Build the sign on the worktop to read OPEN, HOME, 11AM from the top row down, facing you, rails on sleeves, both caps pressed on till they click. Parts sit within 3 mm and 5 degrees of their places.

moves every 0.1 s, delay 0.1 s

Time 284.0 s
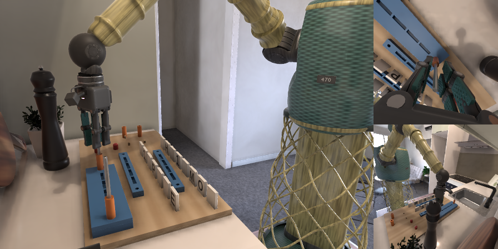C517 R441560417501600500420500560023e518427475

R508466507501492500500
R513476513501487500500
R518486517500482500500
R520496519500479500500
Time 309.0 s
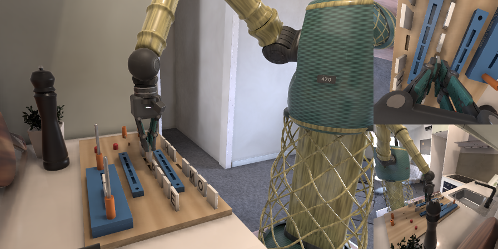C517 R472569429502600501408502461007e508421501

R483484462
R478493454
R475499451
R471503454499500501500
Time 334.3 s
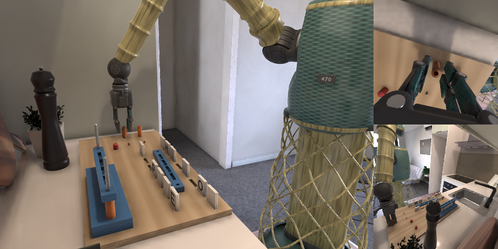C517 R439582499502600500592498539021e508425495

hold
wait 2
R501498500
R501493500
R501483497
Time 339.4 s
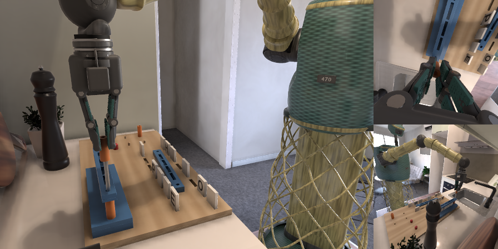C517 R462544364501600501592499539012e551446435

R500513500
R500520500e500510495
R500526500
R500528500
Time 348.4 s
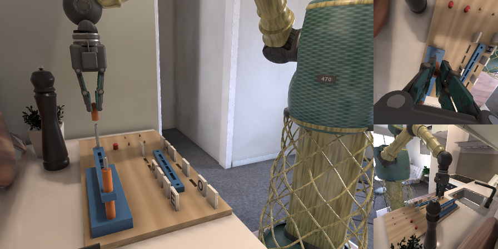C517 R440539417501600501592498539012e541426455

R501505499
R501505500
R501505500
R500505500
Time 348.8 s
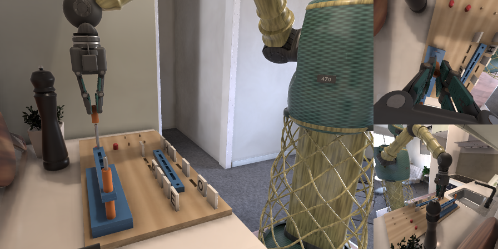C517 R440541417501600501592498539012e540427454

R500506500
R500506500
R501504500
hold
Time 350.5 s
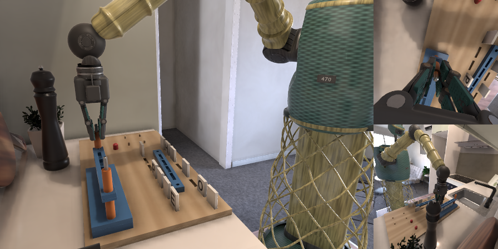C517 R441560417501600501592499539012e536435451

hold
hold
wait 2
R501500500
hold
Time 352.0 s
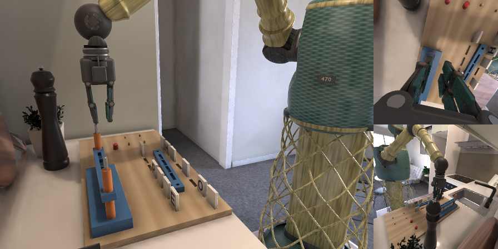C517 R448547423500600501592499539023e544423455

R540509533e523476508
R540519535
R538530537
R537537537
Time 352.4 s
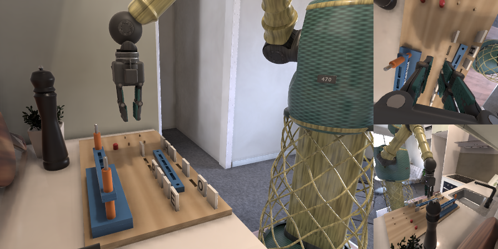C517 R465554437500600501592500539023e552414459

R537541538
R535540538500500499500
R533536534
R529531529
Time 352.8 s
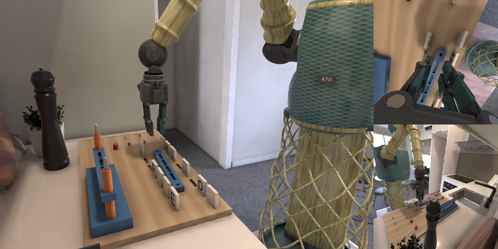C517 R480570453501600500592499539023e547412464

R520521519
R510511509
R504504503
hold
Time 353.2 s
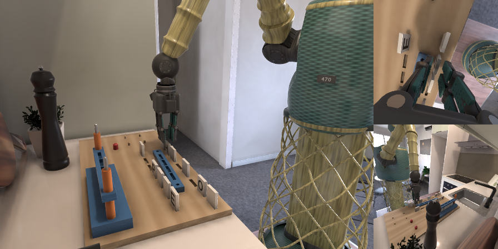C517 R486576458501600500592499539023e544412466

hold
hold
R500505500
R501509500
R500512500
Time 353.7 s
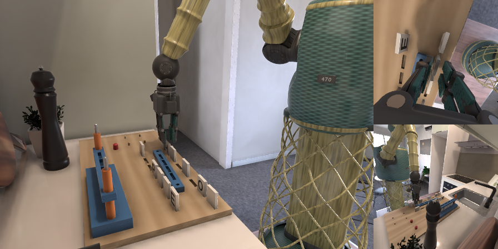C517 R486578458501600501592498539023e543413466

R500513500
R500511500
R501507500
R501503500
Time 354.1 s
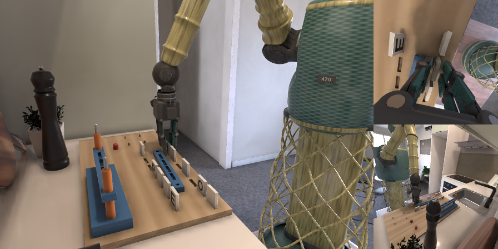C517 R486582459501600501592498539023e540416465

hold
R500500500
R500501500500500500477
hold
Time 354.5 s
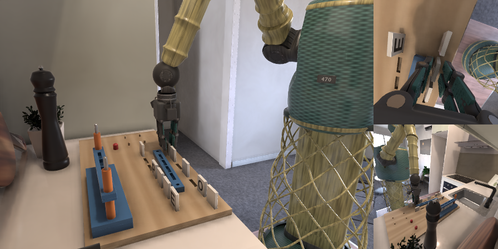C517 R486583459501600501592498539019e539416466

hold
hold
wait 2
R500497500
R500493500
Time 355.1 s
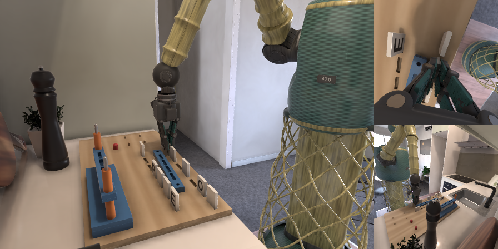C517 R486582459501600501592498539007e540416466

R501482499
R500473498500498500500
R498465493501492500500
R496461486501484500500
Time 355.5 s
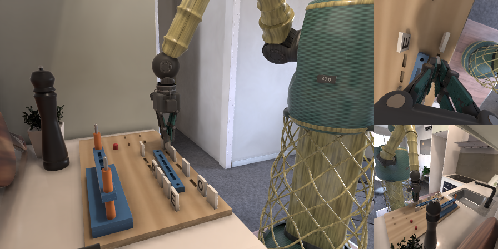C517 R486572457501600501590499544007e547410467

R492460474500472500500
R488462464500462499500
R485468458500455499500
R485475455500452500500
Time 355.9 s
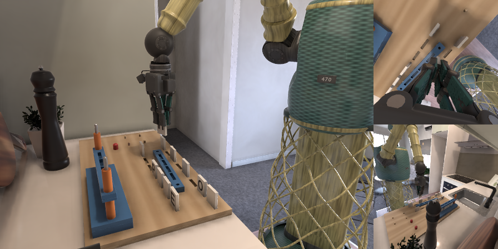C517 R481556443502600501556498583007e551404471

R485485454499451500500
R485494455499452500500
R485500455499452500500
R485501455499452500500
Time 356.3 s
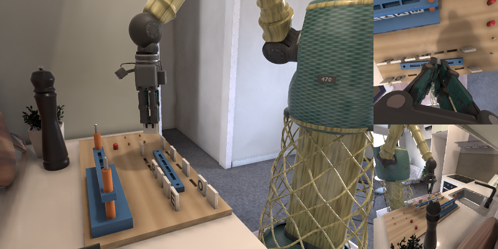C517 R474551424502600501486499599007e541408475

R486501454499451500500
R487500454499451500500
R486500455499451500500
R486501455499451500500
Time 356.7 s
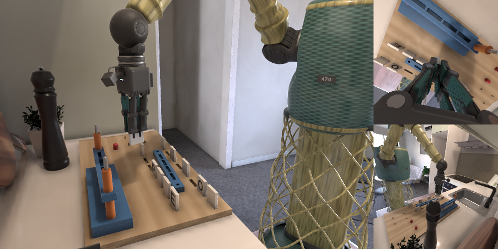C517 R468551404502600501424500564007e528417475

R486501454499451500500
R487501454499451501500
R488501456499453501500
R489502460499456500500
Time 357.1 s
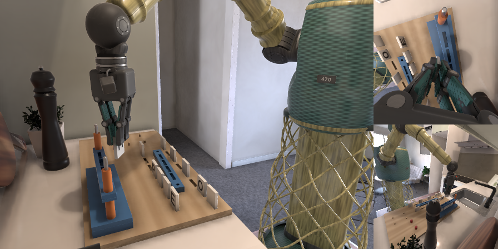C517 R461551385501600501400501498007e517432472

R491506469499466500500
R494511479499477500500
R498511489499488500500
R500508496500496500500
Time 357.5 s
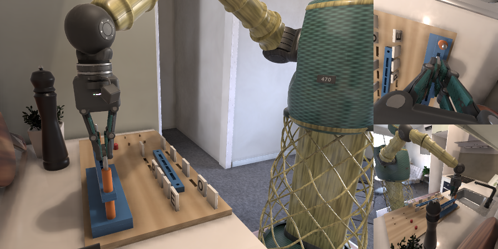C517 R458555375501600501408502462007e512443468

R502504499
R502502500500500501500
hold
R500500500500500500500
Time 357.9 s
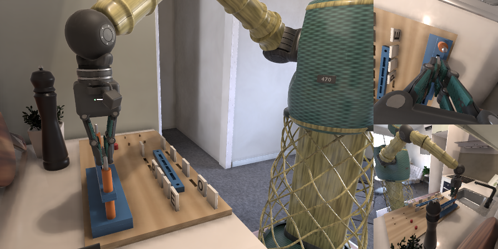C517 R458556375500600501408501461007e512443467

hold
R500501500
R501503500
R501504499
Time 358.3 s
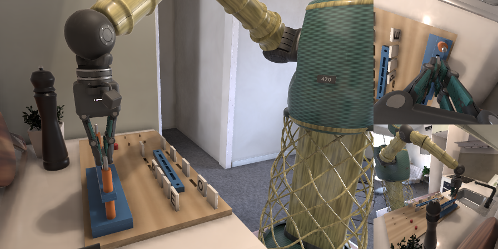C517 R458556375501600501408501461007e512444467

R501505499
R500505499
R500505500
R500504500
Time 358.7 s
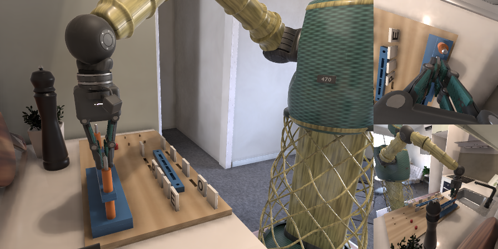C517 R458559374501600501408501461007e512445467

R501504500
R501505500
R501505500
R500504500
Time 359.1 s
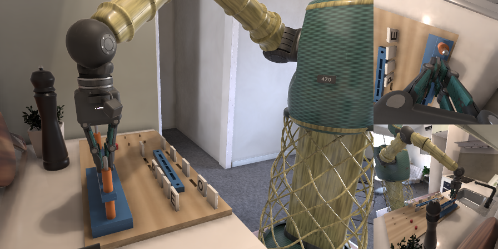C517 R458560374501600501408501461007e512446466

R500503500
hold
hold
hold
R501500500500500500516
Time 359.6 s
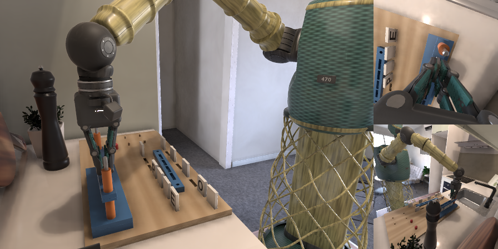C517 R458561374501600501408501461007e512446466

hold
hold
hold
R500498500
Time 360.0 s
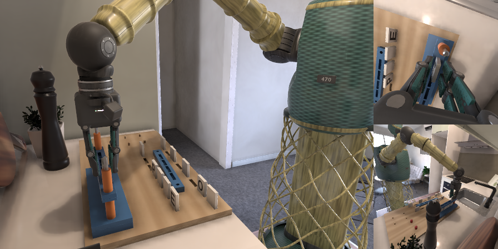C517 R458561374501600501408501461023e512446466

R500495500
R501488501
R502482502
R507481505
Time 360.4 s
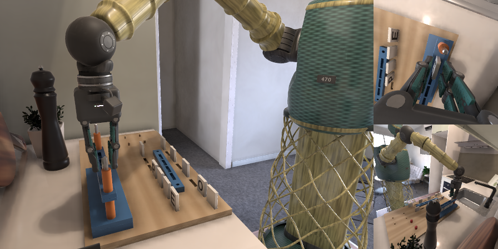C517 R458557375501600501408501461023e512443467

R515488512
R524497521
R531504530
R534513538
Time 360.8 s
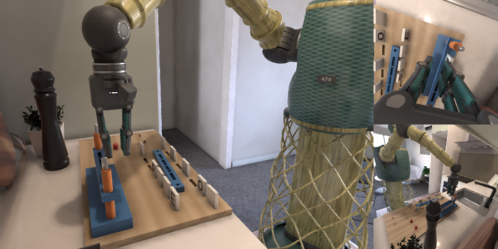C517 R468554383501600500408501461023e515432474

R533522543
R528530543
R524535541
R519535533
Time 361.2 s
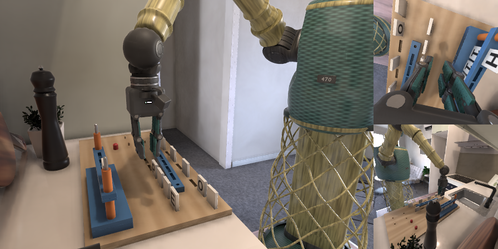C517 R480566401501600500408501461023e517424481

R513531521
R508523510
R503514503
R501506500
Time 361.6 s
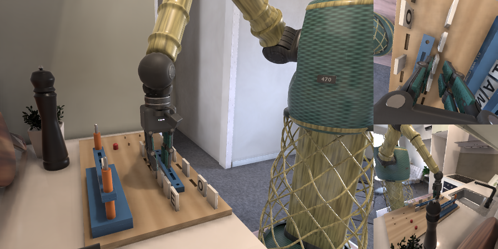C517 R484576407501600500408501461023e516426479

hold
hold
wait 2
R500504500
R501508500
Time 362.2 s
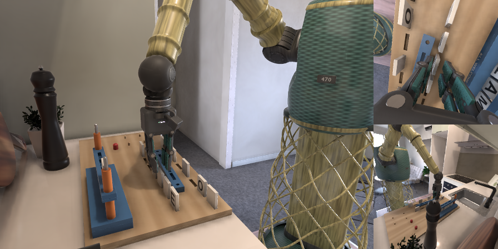C517 R484576407501600501408501461023e516427479

R501512500
R500513500
R500511500
R500507500
